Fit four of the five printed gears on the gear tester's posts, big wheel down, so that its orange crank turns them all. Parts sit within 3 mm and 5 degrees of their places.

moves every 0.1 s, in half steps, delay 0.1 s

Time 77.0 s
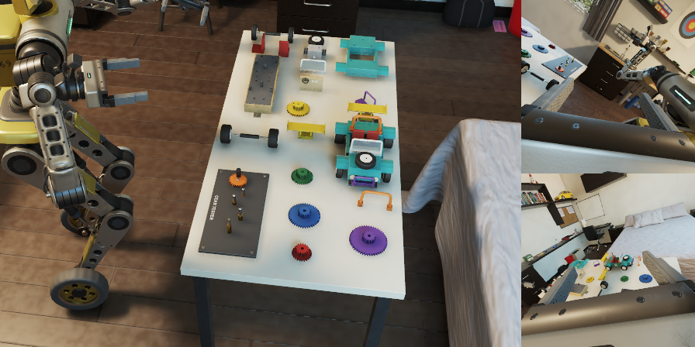C546 R438714534596507528527505404110e385782511 L447748656494507400407463503110e387775725

hold
B502500497
B506500488
B512500475
B519499463
R500500497 B525499452
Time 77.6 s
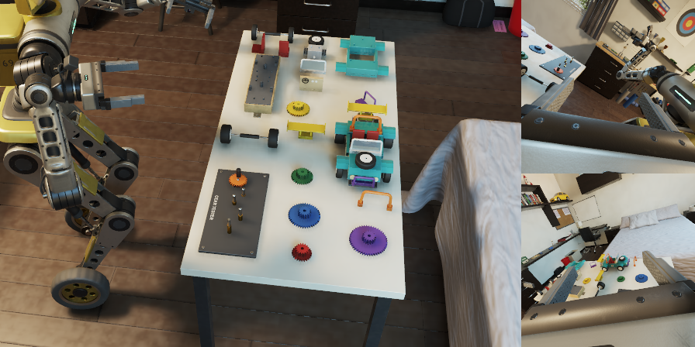C546 R437714530597507522522505403110e384782509 L453748651489507401407463508110e394775724

L503500498 B529499443
L500500497 B532498435
B535497430
R499502498 B537497426
L502500499 B538498425
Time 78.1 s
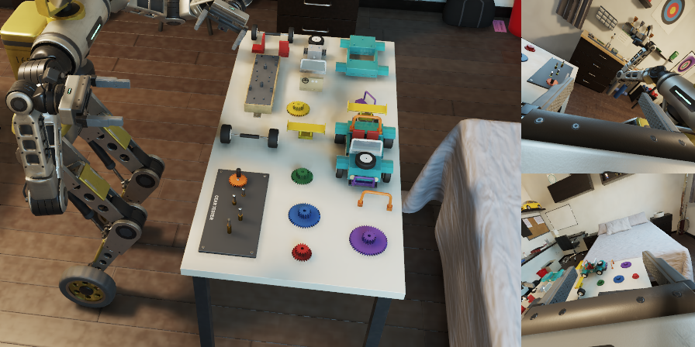C546 R430714510600507499498506400110e375782504 L475748624466507406412463529110e433775710

B537498426
B535497428
B533497433
B530498440
B526499448
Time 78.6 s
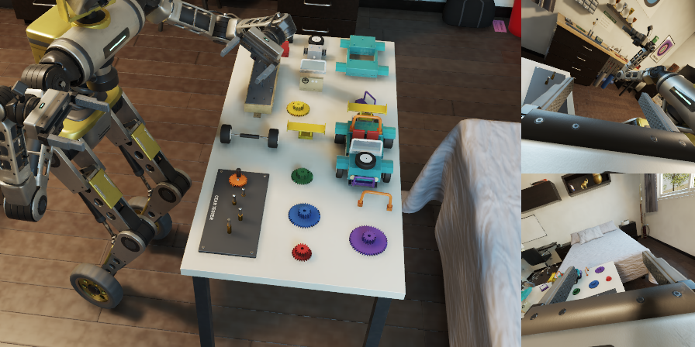C546 R417714491596507472471506404110e362782500 L492748588441507419423463552110e475775682

L500500503 B521500458
R500500500 B515500469
B509500482
R501500502 B503500493
L500500503
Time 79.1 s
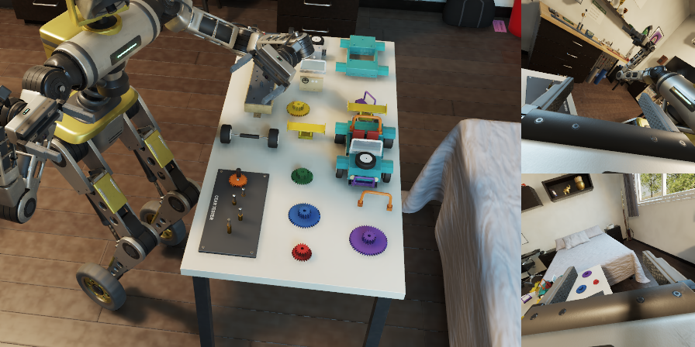C546 R410714483591507460460506409110e355782499 L496748571432507427430463561110e493775663

R501498502
hold
hold
hold
R528506484501498504460 L512516493504490492460
R559514468502496506460 L528532487510480483460
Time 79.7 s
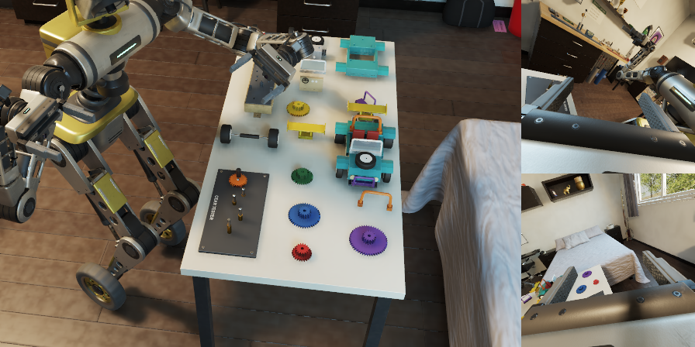C546 R411714484591507460460505409110e355782499 L496748572432507427430463561110e493775663

R581522464503494508460 L534538485511478482460
R592530466503492510473 L534536485512478483473
R597538472503492510500 L531536484514476482500
R597544479503494510500 L532536486514476482500
R597546489503494510500 L532536486514476485500
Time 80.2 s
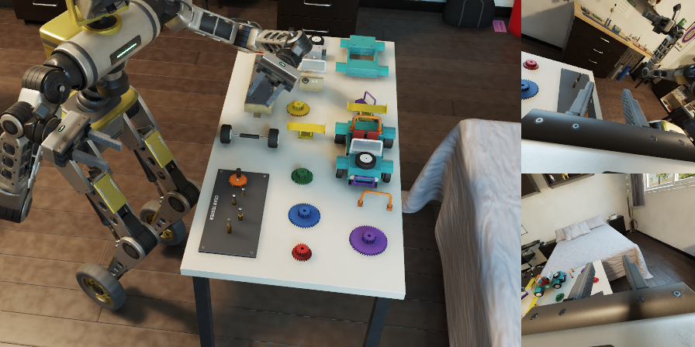C546 R432721475593516466465505406047e355779497 L504758568451525417414470542047e494773668

R598550494503492510500 L534536485516476485500
R596554498501492512500e535494486 L533536488516476485500
R595556503501492512500 L533536488518478487500
R594556509502492509500 L533538488519478488500
R591558511502492509500 L532538489519476488500
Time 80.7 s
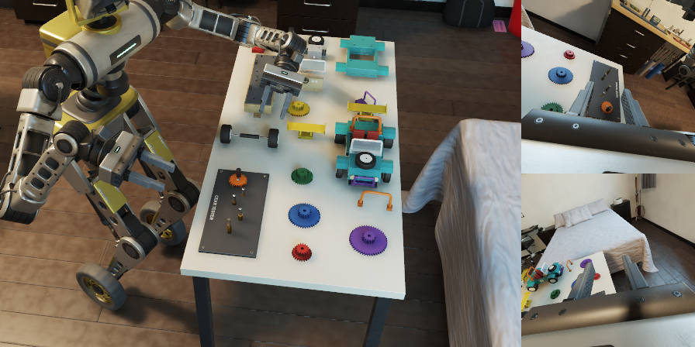C546 R459735474592527473471503404047e363776493 L513768564474544414404478517047e495770670

R591560514503492510500 L532536489519476488500
R590560517501492512500 L533534490520476490500
R592562519501492512500 L533536490520478493500
R590562520503492510500 L531536492520478493500
R588564521501492512500 L531538492521476494500
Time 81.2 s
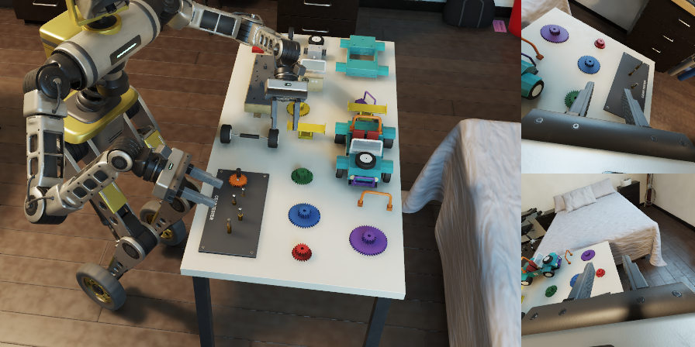C546 R484751478591537480478502403047e379778494 L522778561498561420401487493047e497768668

R587566522500494510500 L530536493521476494500
R586566521500494510500 L530536493522476496500
R584568519501492512500 L530534493522476496500
R583568520501492512500 L528536494522478499500
R581570521500492510500 L526538495522478499500
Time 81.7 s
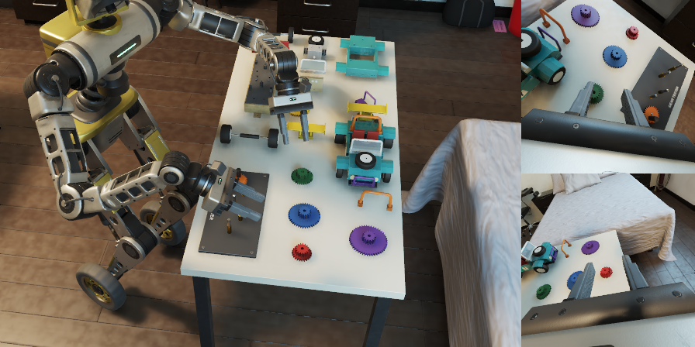C546 R508770483588546487484501401047e397779499 L531788559517575436405495469047e499767660

R579574518500492510500 L524534495517482500500
R573578517500492510500 L518530494513488500500
R562578516500494510500 L510518497
R548574511500494510500
R532560509500496507500
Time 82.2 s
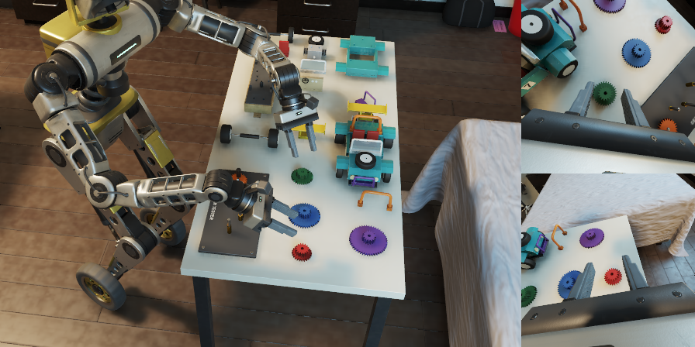C546 R528791488583555493491500400047e413777507 L536796558525583450410500455047e500767652

R516548505501496504500
R505528504500498503500
hold
R500500500
hold
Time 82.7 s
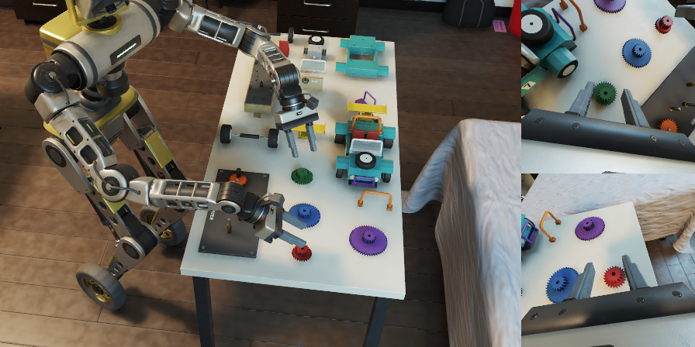C546 R532801490581559495494500400047e418775510 L536796558525583450410500456047e500767652

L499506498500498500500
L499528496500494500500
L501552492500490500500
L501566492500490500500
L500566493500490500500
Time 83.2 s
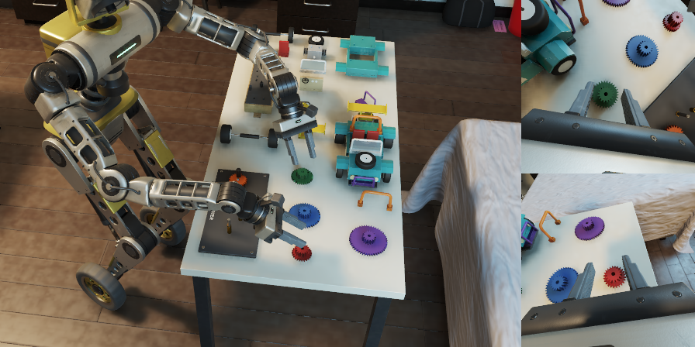C546 R532801490581559495494500400047e418775510 L536804557527583452413500451047e499769651

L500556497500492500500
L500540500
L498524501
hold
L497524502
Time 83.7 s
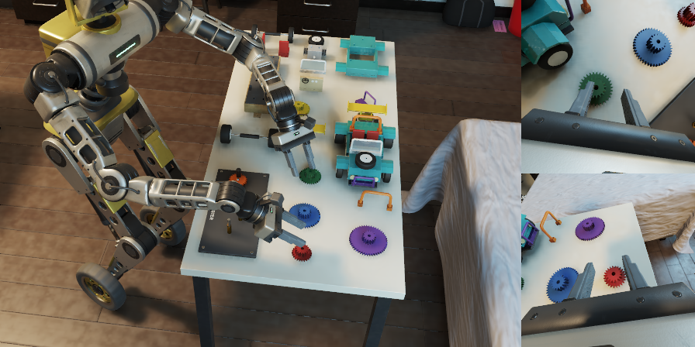C546 R532801490581558495494500400047e418775510 L537812556531582452415501447047e497774650

hold
L497518502
L498486501
L500452500501500504500
L510428500493494500500
L515438506488490497500
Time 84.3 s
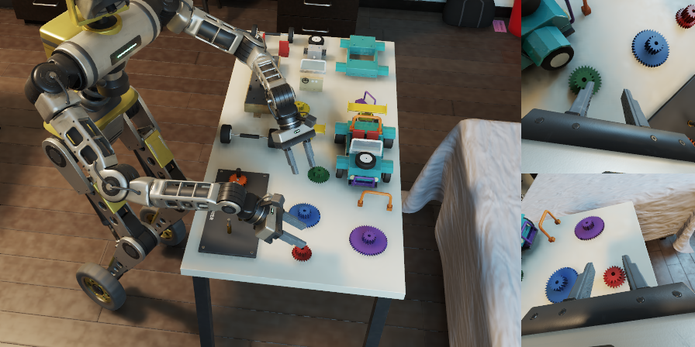C546 R532801490581559495494500400047e418775510 L537808556530583453415501447047e498772650

L520472510489490496500
L520502510492492496500
L512510506
L505504504
hold
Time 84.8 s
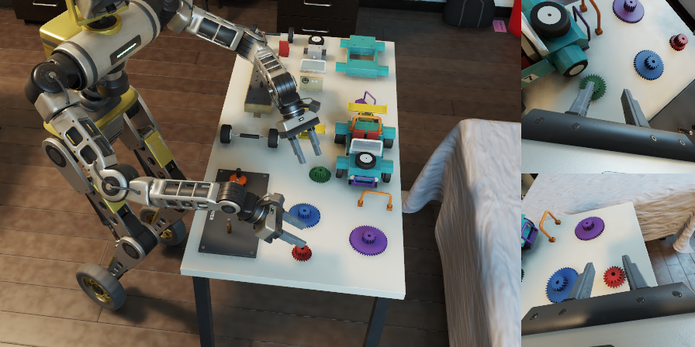C546 R532801490581559495494500400047e418775510 L541801558536578449419499441047e498771653

hold
L519508498500484500500
L536514498500468500500
L539520498500462500500
L533526500502462499500
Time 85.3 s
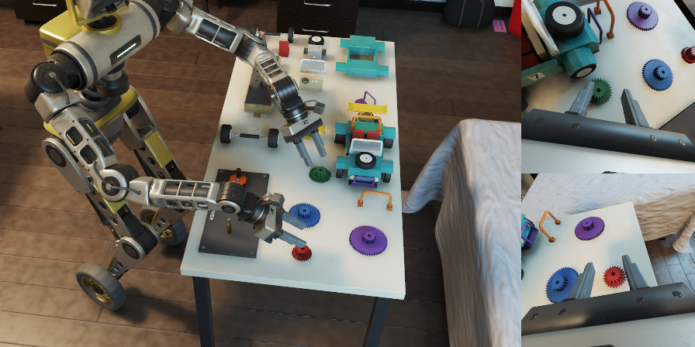C546 R532801490581559495494500400047e418775510 L546803558544578455429499429047e498772650

L520534503502462499500
L508538504502464499500
L502540503500478497500
L501538502
L501524502500500500500
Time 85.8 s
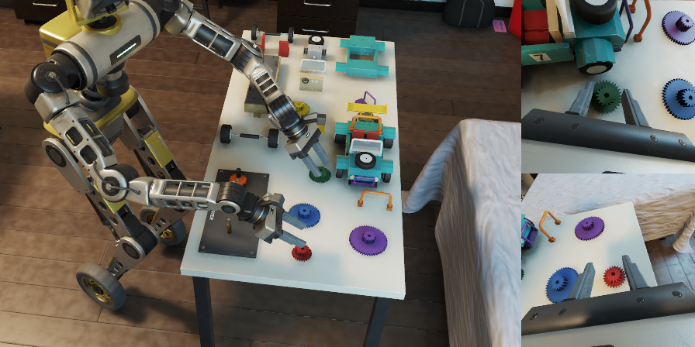C546 R532801490581559495494500400047e418775510 L550813559556577470452500412047e495776643

L500508500
hold
hold
L500500500500500500475
hold
hold
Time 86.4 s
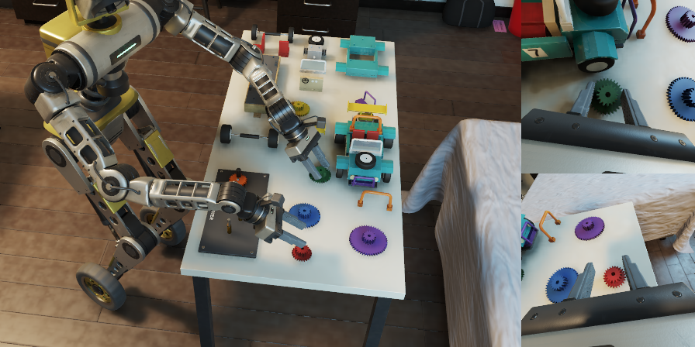C546 R532801490581559495494500400047e418775510 L550815559555577470452500412034e494777643

hold
L492488496500504500500
L478466491500512500500
L464454485500522500500
L449460479500530500500
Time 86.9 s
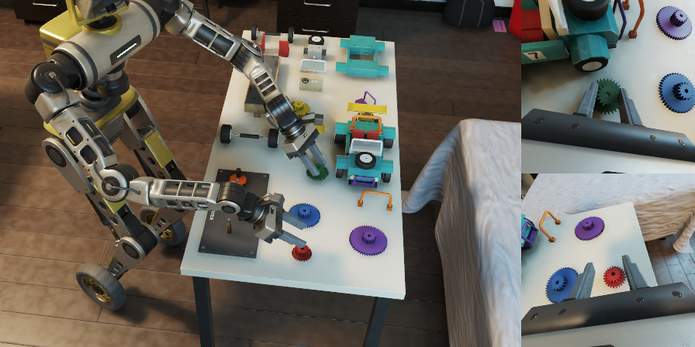C546 R532801490581559495494500400047e418775510 L547810557553577466446500416034e495776644

L441470475500534500500
L438478474500536500500
L437482473500538500500
L435484474500536500500
L435486474501536502500
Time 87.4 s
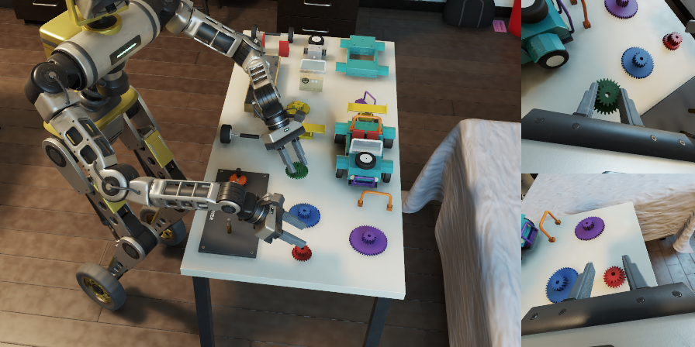C546 R532801490581559495494500400047e418775510 L530803550540577451422500438034e496774647

L434488475501536502500
L432490473498536501500
L434492475498536501500
L434492475500538500500
L432494476500538500500
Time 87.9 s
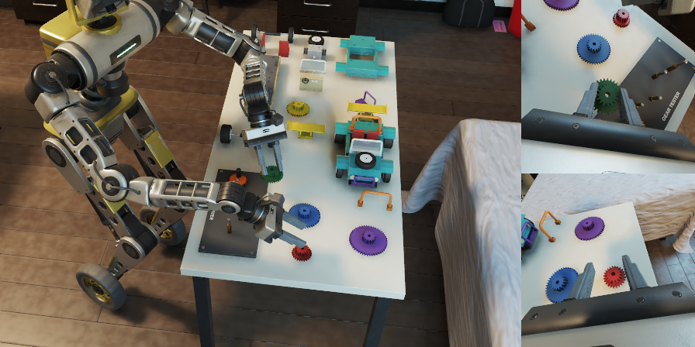C546 R532801490581559495494500400047e418775510 L512800543520578440405500468034e497774646

L432500476500536500500
L434506475500534500500
L444514479500526500500
L463524488501514502500
L480522493
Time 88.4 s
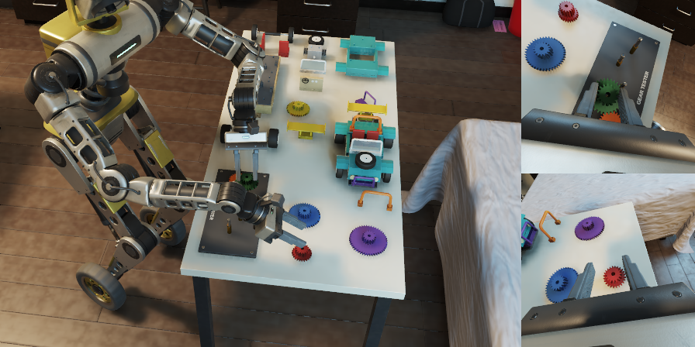C546 R532801490581559495494500400047e418775510 L495802537502578437400500497034e496774642

L493512498
hold
hold
hold
L501508502499500498500
L501516502
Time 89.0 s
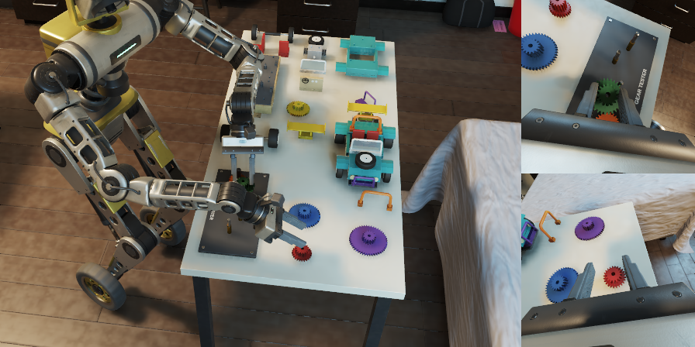C546 R532801490581559495494500400047e418775510 L493804536501578437400500498034e495776641

L501522502
L500524500
L500522500
L500520500
L500516500
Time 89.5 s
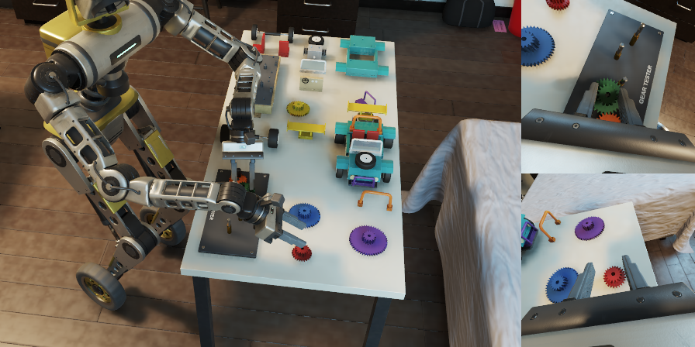C546 R532801490581559495494500400047e418775510 L494810536502578437400501498034e494778642

L500512500
hold
hold
hold
L500500500500500500513
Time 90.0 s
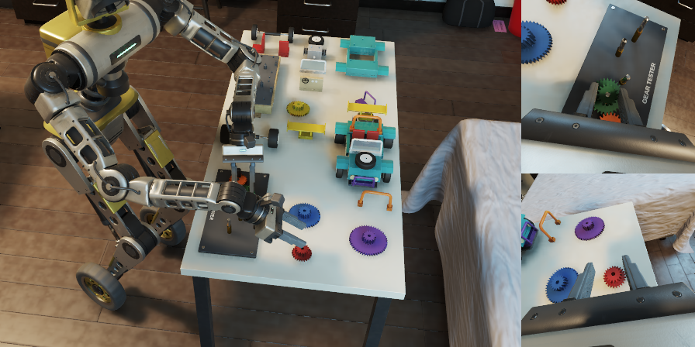C546 R532801490581559495494500400047e418775510 L494812536502578437400501498034e493779643

hold
hold
hold
R502510499500498500500 L500486500
R506530498500492500500 L500462500
R509544498500488500500 L514448509
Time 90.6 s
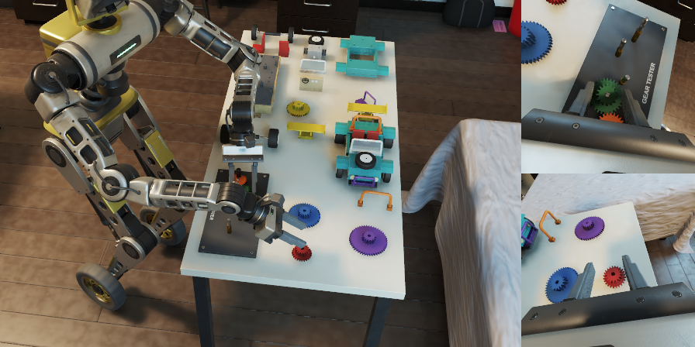C546 R532802489581559496495500400047e418775510 L494811536502577437400501498047e493778643

R507546500500488500500 L540450523
R504540502500492500500 L563460537
R500534500 L581472547
R498522501 L585482549498500501500
R498510501 L579488545
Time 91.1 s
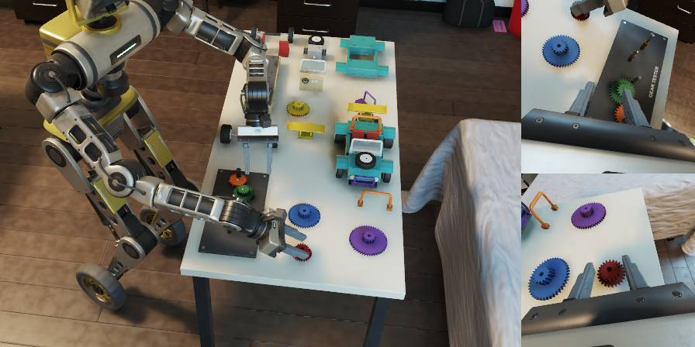C546 R534813489581559502503500400047e422774513 L506800544502578437400501498047e498771649

R500502500 L565492536
L549494528
L532496519
L514498509
hold
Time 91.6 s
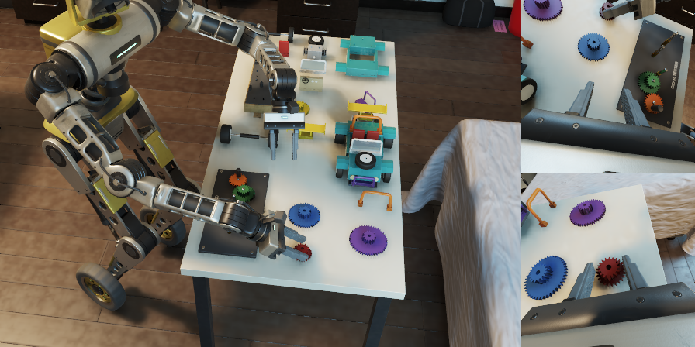C546 R534814489581559502503500400047e422774513 L522797553501577436400500498047e499768656

hold
hold
R500500500500500500475
hold
hold
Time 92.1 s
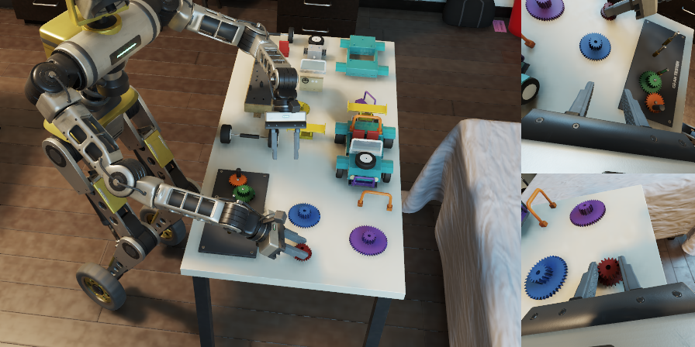C546 R534814489581559502503500400034e422774513 L522797554501577436400500498047e500767656

hold
R495484504500498500500
R488456511500496500500
R474436525500494500500e460522480 L504502482497496500500
R452436546500490500500 L517502452490488500500
R434450562502488499500 L528502424483482498500
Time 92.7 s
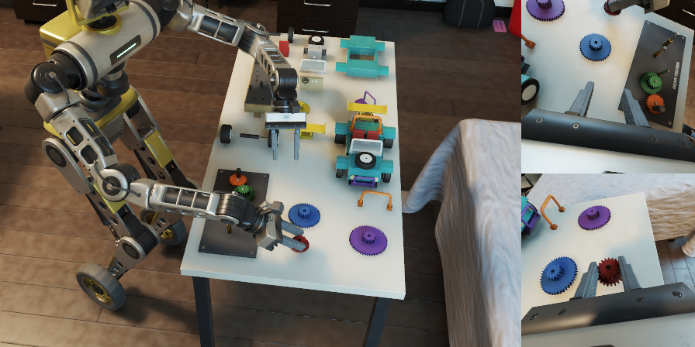C546 R531806492581559504505500400034e417777510 L523797552502577436400500497047e500768655

R426464571502486499500 L535504406478478497500
R422476576500486500500 L535506404478476497500
R422486576501486502500 L534508412479476496500
R421492577501486502500 L526508428484482495500
R421496577502486499500e435526504 L520514447489488496500
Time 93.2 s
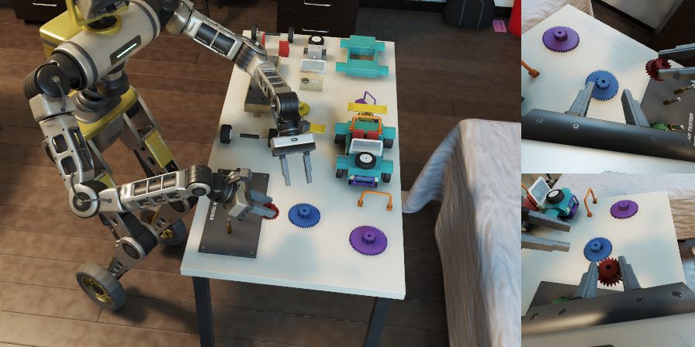C546 R510796511580559513517499401034e398786506 L532799529517563425403500477047e497772637

R425504574502486499500e439524509 L513512468493492498500
R434512562500488500500e445518507
R449520549501492502500e455514507
R467526532e467514510 L500500500
R485524516500498500500
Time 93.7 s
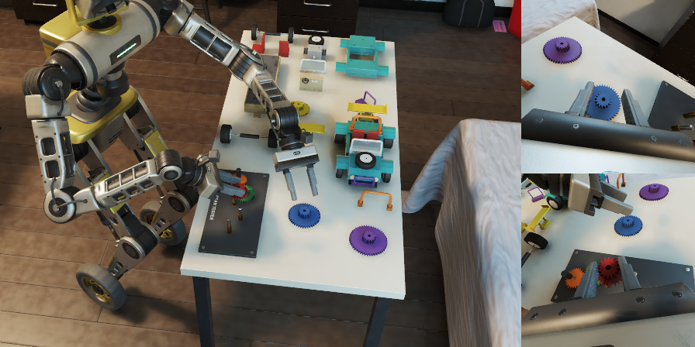C546 R491798529578559522527500404034e382792507 L535801521523559423404500471047e495773630

R495512506
hold
hold
hold
R502508499
R502518499500502500500
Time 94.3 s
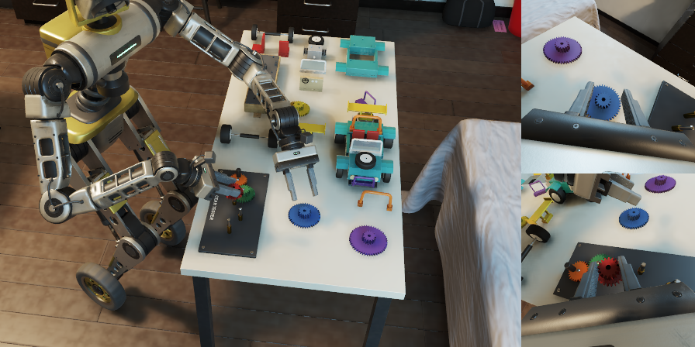C546 R489801531578559522528500404034e379793508 L535801521523559423404500471047e495773630

R500524500
R500524500
R502526499
R500522500
R500516500
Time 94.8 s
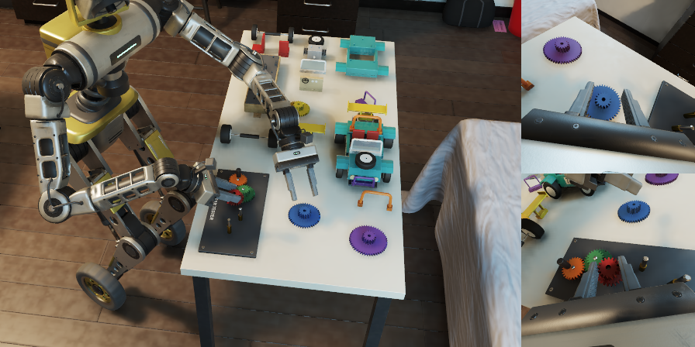C546 R489808531578559522527500404034e378794510 L535801521523559423404500471047e495773630

R500512500
hold
hold
R500502500500500500513
hold
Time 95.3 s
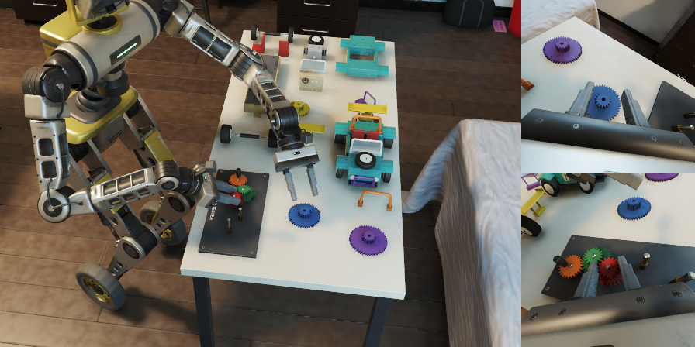C546 R489810531578559522527500404037e377795510 L535801521523559423404500471047e495773630

hold
R500498500
R500494500 L502504499500502500500
R502472499 L504520495500508500500
R498452497 L506536491500514500500
R486450488 L504544492500516500500
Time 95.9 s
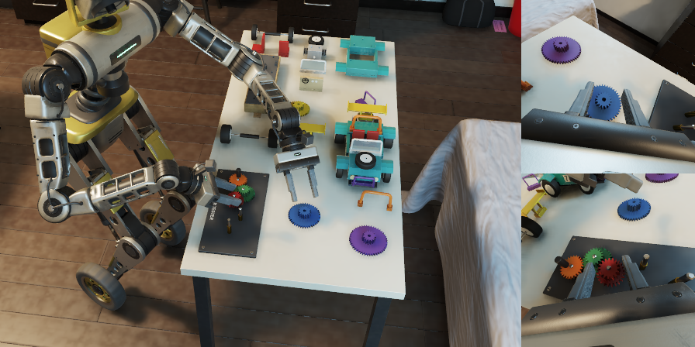C546 R489807531578558522527500404047e377794510 L535803521521559422403500474047e494773629

R473456478 L501544494499516498500
R458462467 L499538498
R454468465 L498530501500502500500
R470482477 L498516501
R491494492 L500506500
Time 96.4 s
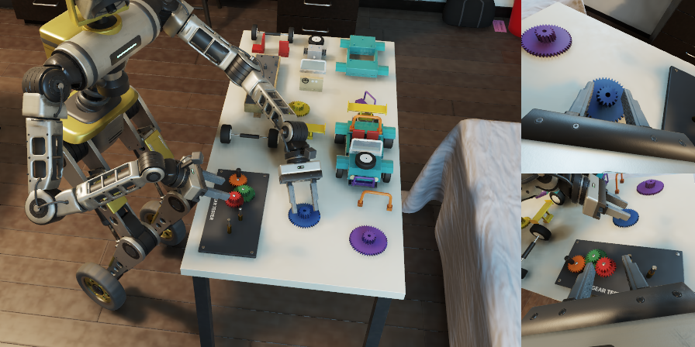C546 R481796524578558522527500404047e371789503 L535814519513559420401500484047e492775626

hold
R500500500
L500500500500500500475
hold
hold
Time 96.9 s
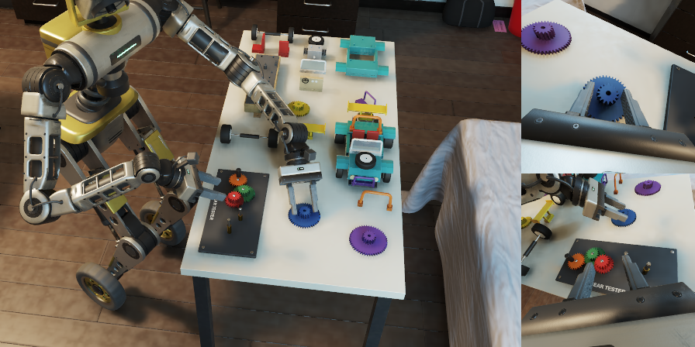C546 R480795523578558522527500404047e370788502 L535814519513559420401500484035e492775625

hold
R496500498 L497496500
R472500483500500503500 L487474500500502500500
R446500468 L473450498500504500500
R425502457499500506500 L448442494500506500500
R415502451498500507500 L424448492500510500500
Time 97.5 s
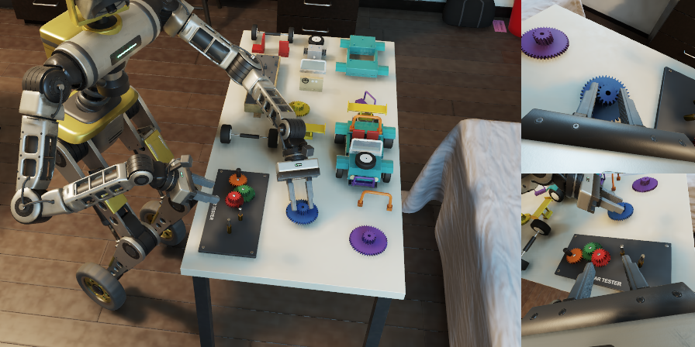C546 R474795519577560521527500404047e363785500 L532809519512559420401500485034e493774628

R418502451499500506500 L410456490500510500500
R429502459499500506500 L407464490500510500500
R443500468e440448497 L404472489501510502500
R459500476500500503500 L407478490501510502500
R478502487 L416488491500510500500
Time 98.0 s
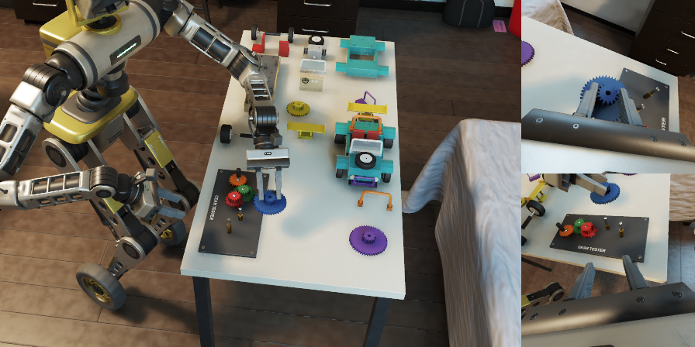C546 R454795507574564521527500404047e341769496 L509797516505559419400500494034e494775631

L430500493500508500500
L452514496
L473522498
L489516498
hold
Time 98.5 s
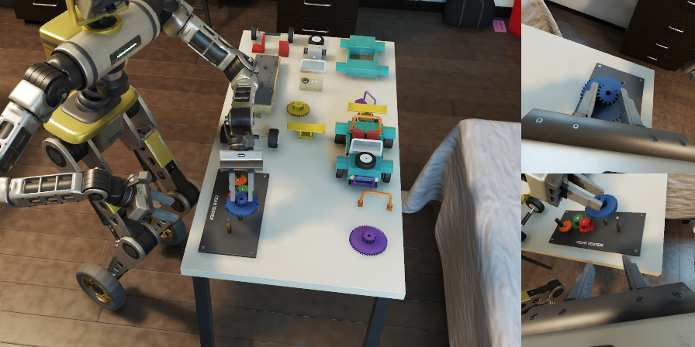C546 R451795506574564521527500404047e338766496 L492799515501559419400500499034e491779630

hold
L500508500499502498500
L500518500
L500524500
L500524500498500501500
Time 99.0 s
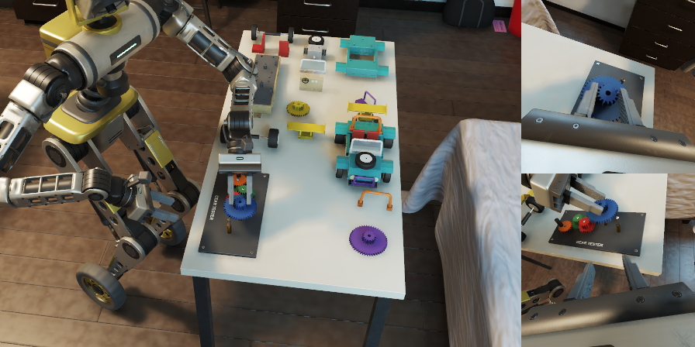C546 R451795506574564521527500404047e338766496 L492801515501559419400501500034e490780630

L500530500
L502526499
L500514500
L500512500
hold
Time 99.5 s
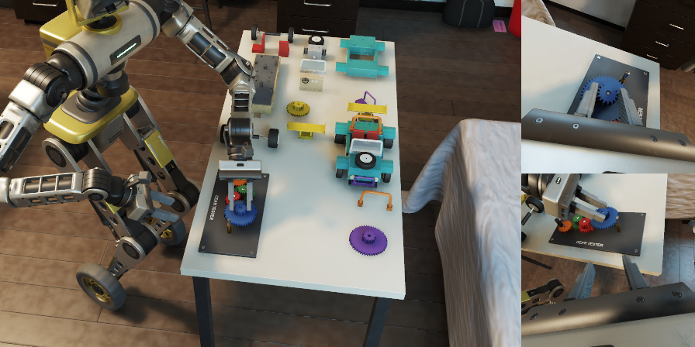C546 R451795506574564521527500404047e338766496 L492807515500558419400500500034e489782631

hold
hold
L500500500500500500513
hold
hold
hold
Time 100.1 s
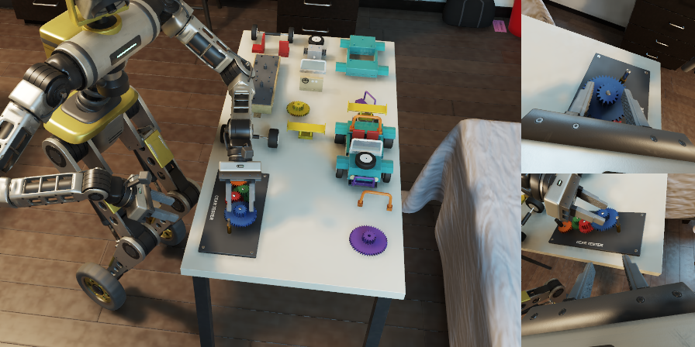C546 R451795506574564521527500404047e338766496 L492808515500558419400500500047e488782631

L500486500
L500462500
L508450517503498500500
L519458546504492499500
L530470573506486501500
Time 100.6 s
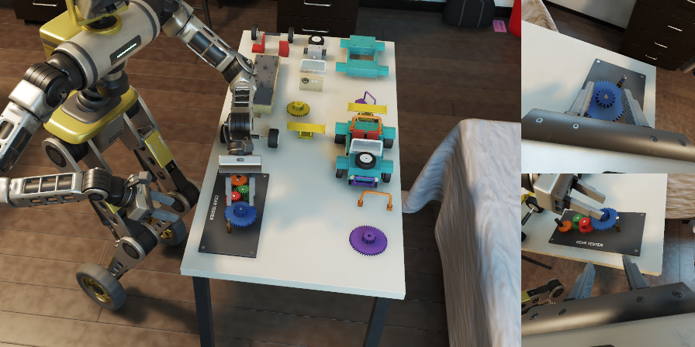C546 R451795505574564521527500404047e338766496 L492801516501559419400500499047e490780632

L536480588508482501500
L539488596508482501500
L539492598508480501500
L540494600508480501500
L540494600510480503500
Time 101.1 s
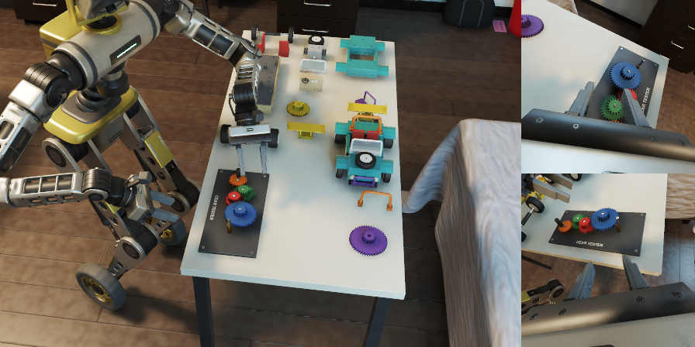C546 R451795506574564521527500404047e338766496 L502795540513564424401500483047e494778651

L540496600510480503500
L539496598510480503500
L539496598510480503500
L537498600508480504500
L539498601508480504500
